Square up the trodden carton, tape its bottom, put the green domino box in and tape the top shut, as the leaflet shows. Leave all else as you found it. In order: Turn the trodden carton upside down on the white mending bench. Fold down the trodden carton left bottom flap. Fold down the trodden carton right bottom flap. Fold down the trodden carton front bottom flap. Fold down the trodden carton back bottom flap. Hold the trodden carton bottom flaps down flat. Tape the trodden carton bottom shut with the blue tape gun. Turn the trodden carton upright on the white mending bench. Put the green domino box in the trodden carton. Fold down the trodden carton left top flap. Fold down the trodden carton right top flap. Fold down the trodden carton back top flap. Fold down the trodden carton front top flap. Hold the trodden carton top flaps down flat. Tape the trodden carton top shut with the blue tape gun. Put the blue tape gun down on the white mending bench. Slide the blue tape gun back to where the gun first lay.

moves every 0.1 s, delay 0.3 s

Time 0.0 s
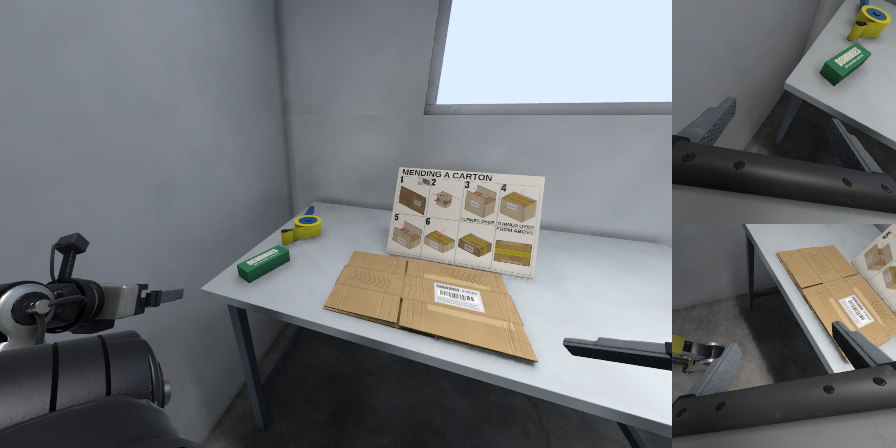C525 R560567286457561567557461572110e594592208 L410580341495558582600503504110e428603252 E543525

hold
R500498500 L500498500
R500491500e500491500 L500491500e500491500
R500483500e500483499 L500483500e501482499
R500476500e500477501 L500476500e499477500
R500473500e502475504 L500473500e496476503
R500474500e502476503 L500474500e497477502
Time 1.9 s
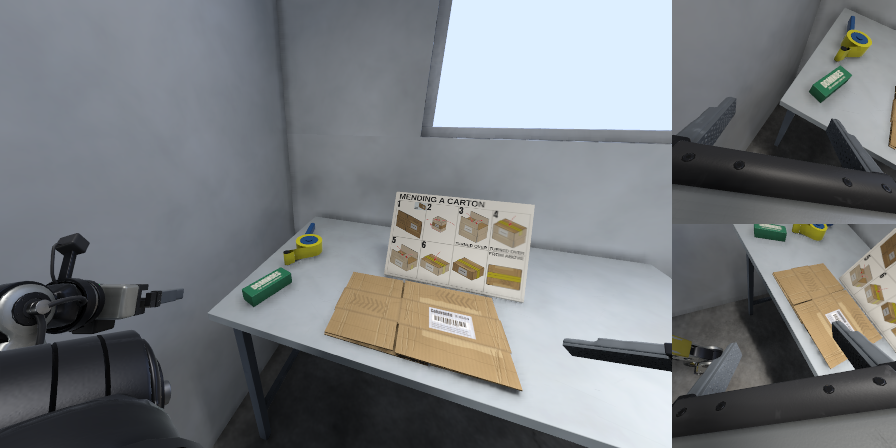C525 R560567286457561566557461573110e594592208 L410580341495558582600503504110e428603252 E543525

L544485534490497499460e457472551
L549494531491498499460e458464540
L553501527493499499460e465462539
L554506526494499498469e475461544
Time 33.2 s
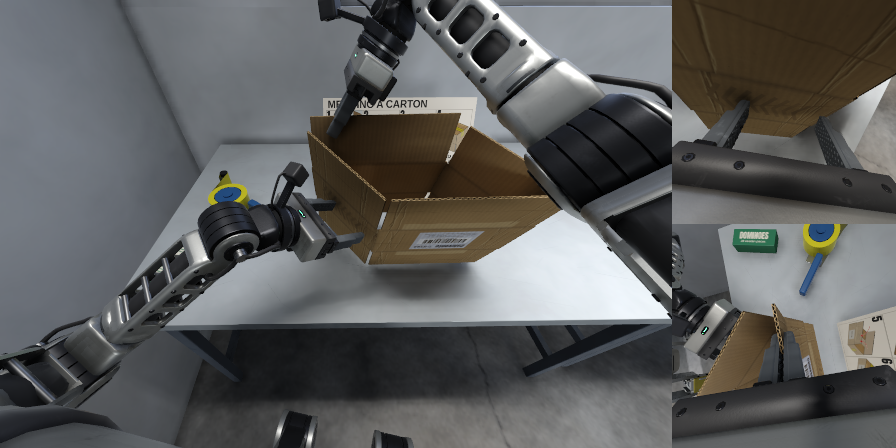C546 R499548351451587496499505600003e559527296 L506580330570546555556514418080e413590268 E510546

R497499501 L497501502500503501500
R497500502499501501500 L486502499500511503500
R497500503500502501500 L473504495500520504500
R497501503 L467504496499523504500e455458502
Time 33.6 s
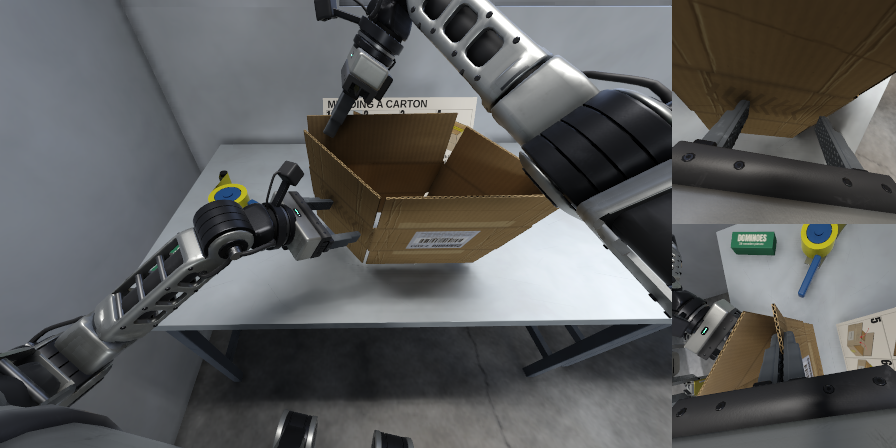C546 R498548352451587496500505600003e558527296 L505580331571545555555514418080e411589268 E510546

R497503503500501500500 L468503499498524504500e473471501
R496505504502502500500 L470503503498525504500e487482505
R496507505503503500500 L470504506497525503500e496488510
R495510505504503499500 L473504508496521502500
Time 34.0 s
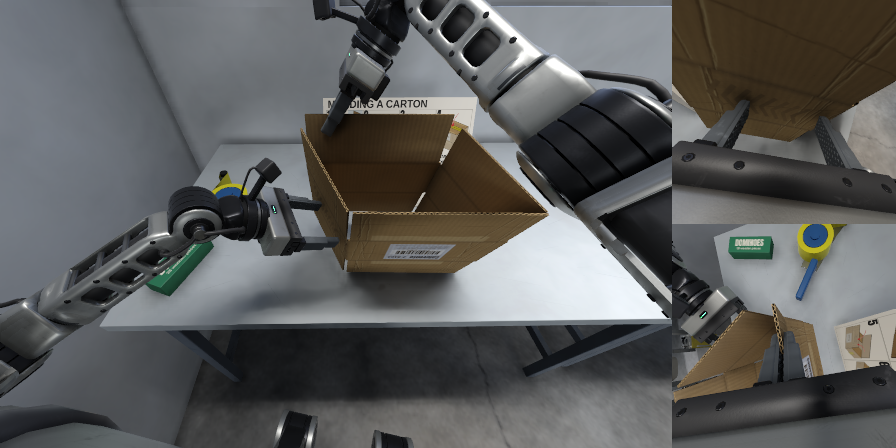C546 R497548354450587497502504600003e557526296 L495582329580550534530515406080e395574269 E510546

R494513506506503499500 L480505507495514501500
R495514505508503499500 L488507506494508501500
R496514504507503499500 L493508505493504501500
R497513502506502499500 L495507504494502500500
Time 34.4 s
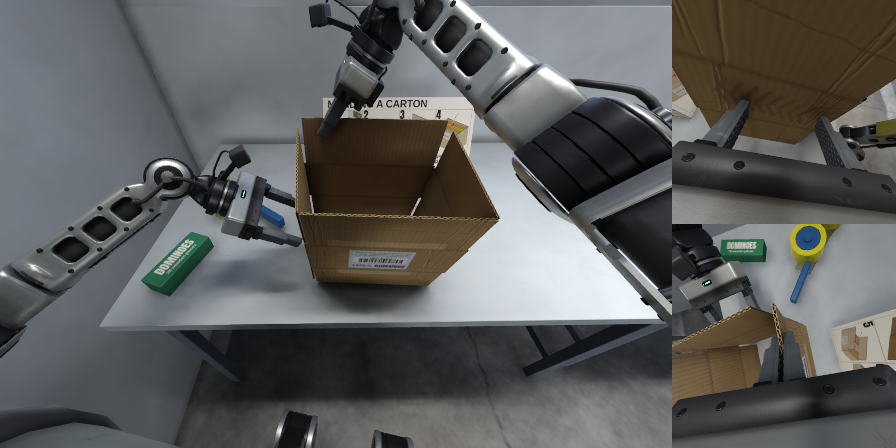C546 R495551355450587503505500600003e557529296 L484583331584554507501512401080e394571272 E510546

R497511500505501499500 L496506502496501500500
R498508500504501500500 L495504501497500501500
L490502501
R500501500 L487501501
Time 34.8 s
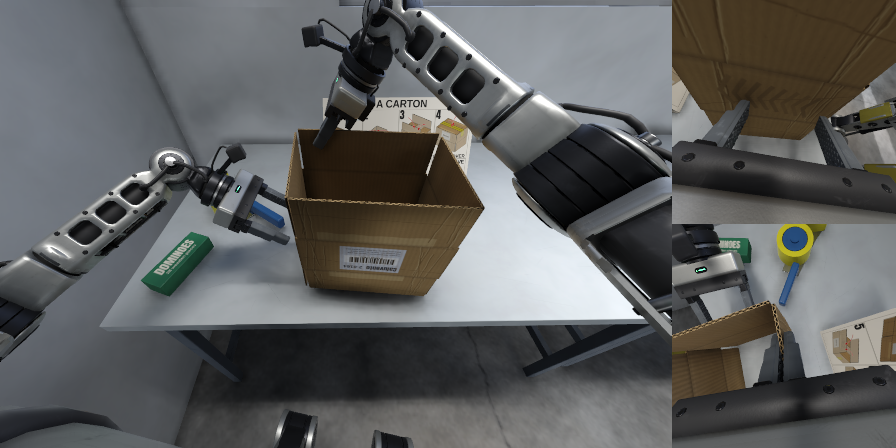C546 R493557357451586514509489599003e561535296 L480587333584554494492502400080e397571276 E510546

hold
L498500500
hold
hold
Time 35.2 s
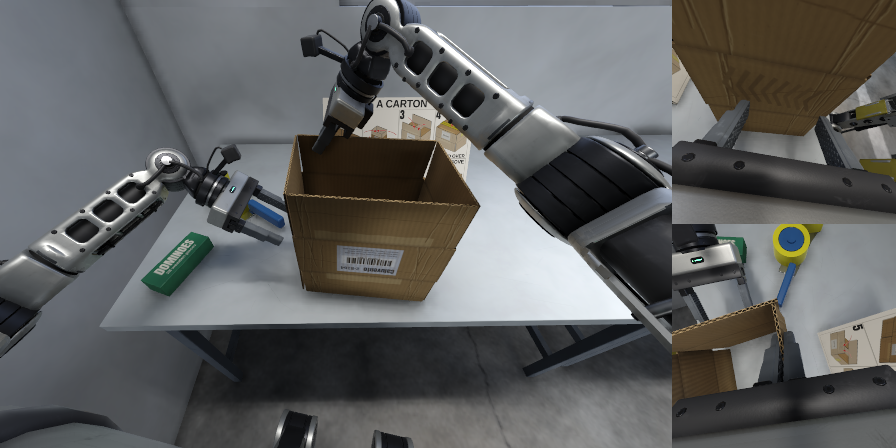C546 R493558357451586516510487599003e562536296 L476587334584555494492500400080e395570275 E510546

hold
R500492500501500499540 L494483507490499502530
R501485500501500499540 L488465514480498505500
R504480498500500500540 L488458516477496509500
R509480496500500501537 L492461513477496511500
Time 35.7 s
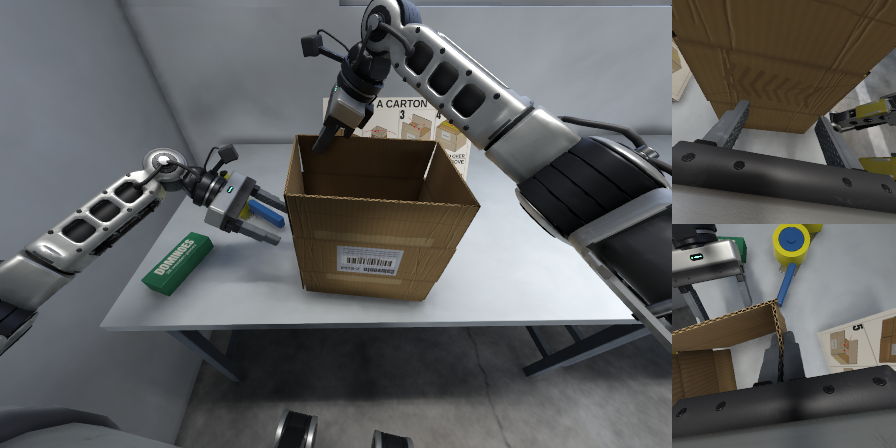C546 R493557357451586517510486599021e562536296 L475585335583555491493495400101e396569277 E510546

R515479493 L496465510479495513500
R521480491500500502500 L500470508481494516500
R527485487499499502500 L503475505484492518500
R532491485499499503500 L505478504486491519500e515474522
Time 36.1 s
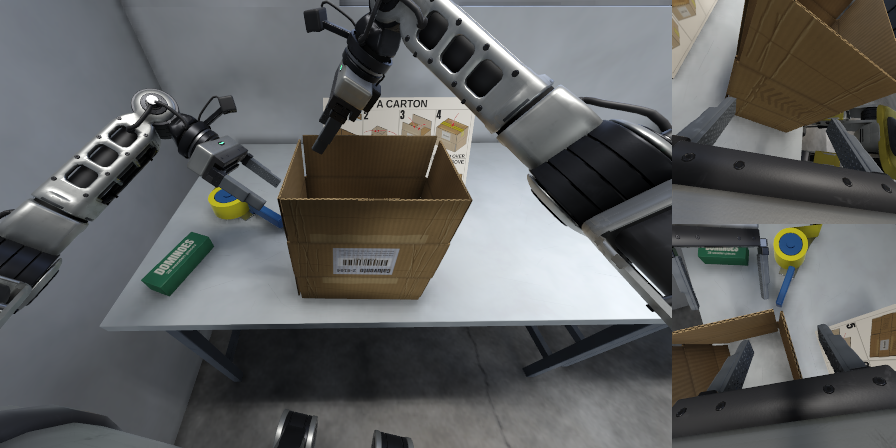C546 R496549355451585517510486599080e565532296 L471568341575561476502462408110e402559292 E510546

R535495484499500503500 L507482504489490520500e511469518
R536497483499500503500 L509484503491488520500e509465516
R536498483499499503500 L510488502493487520500e508467512
R536498483499499503500 L510490502494486520500e511471511
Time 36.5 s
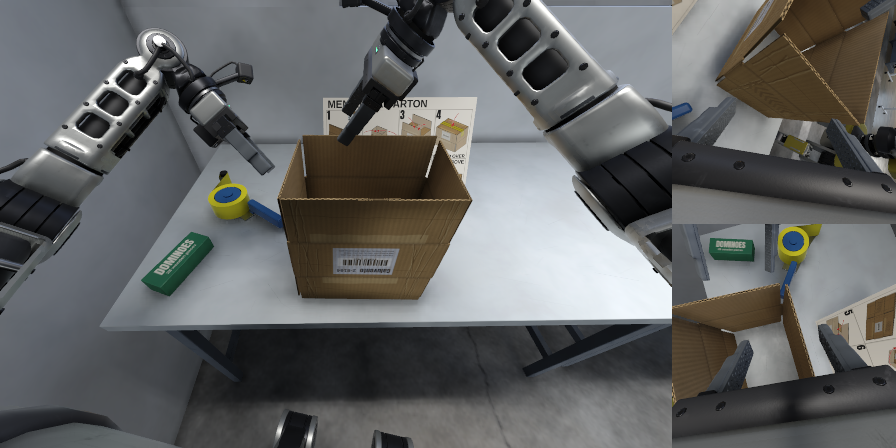C546 R509544349447584516510487599080e578535293 L473559343560574470526447419110e408548301 E510546

R536499483499500503500 L511492503496484519500e512472510
R536501484499500503500e527514483 L513493503498483519500e512474510
R536502484499499503500 L513494503500482518500e513475507
R536503484498499503500 L514494503502482517500e514475506
